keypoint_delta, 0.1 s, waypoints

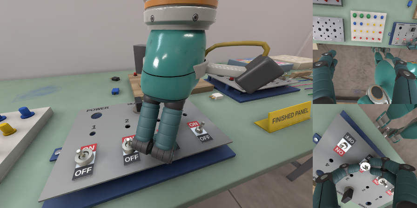R 19 145 124, 0 100 1, -41 1 -91, 19, tips 0 -19 129, 12 18 131, -12 18 130. L -360 -208 4, 0 100 0, 95 0 30, 126, tips 0 75 145, 12 -74 147, -12 -74 147. Base. Head -18 33. Camera 183, 0 55 84, 100 0 0

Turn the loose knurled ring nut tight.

R501501500488499498511499501t500500500i500500500m500500500 L501499500500500499500500499 B500500500 E500499
